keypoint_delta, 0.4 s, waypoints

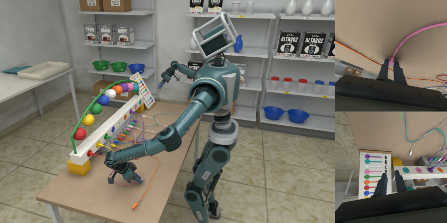R -65 687 1756, -56 83 -4, 7 0 -100, 22. L -152 871 918, 53 82 23, -39 0 92, 15. Base. Camera 890, 0 46 89, 100 1 0

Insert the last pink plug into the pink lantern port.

R500500499500499502499500502 L501498499504500488492500516 B499500500
